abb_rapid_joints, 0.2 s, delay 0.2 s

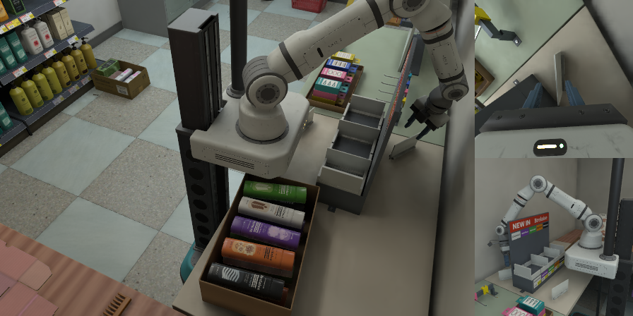R joints -28 50 95 19 43 -40, 524 299 107, -20 15 -97, 77 -58 -24, 46. Torso joints 608. Base. Camera 315 -823 937, -27 65 -71, 93 37 -1
MoveAbsJ [-27.7,50.1,95.1,19.0,42.6,-40.2], vmax, fine, tool0;
g_MoveTo 46.5;
Set_torso [608.3];
Set_base [0.0,0.0,0.0];

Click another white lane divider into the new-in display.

MoveAbsJ [-27.1,52.6,95.2,19.9,40.2,-42.0], vmax, fine, tool0;
Set_base [-0.1,0.0,0.0];
